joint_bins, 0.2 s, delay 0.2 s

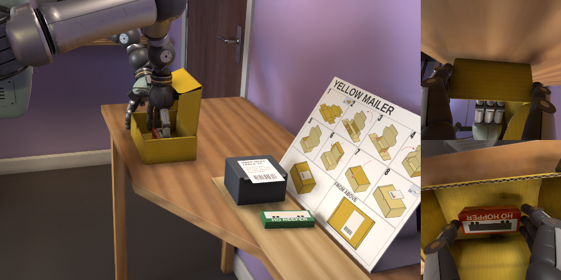R joints 106 -6 -112 88 -66 16 97, 468 96 863, 0 0 -100, 3 100 0, 112, tips 0 -67 145, 23 61 146, 0 62 146, -23 62 146. L joints 101 70 -124 110 -31 33 -43, 466 205 866, 1 -77 -64, 100 1 0, 126, tips 0 85 140, 23 -75 146, 0 -79 144, -23 -80 143. Torso joints 674. Base. Camera 159 -1180 1386, 31 87 -38, 95 -32 5

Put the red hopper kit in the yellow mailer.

128 128 128 128 128 128 128 255 128 127 127 128 128 128 128 128 128 128 128 128 128 128 128 128 128 128 128 255 128 128 128 128 128 128 128 128 128 128 128 128 128 128 128 128
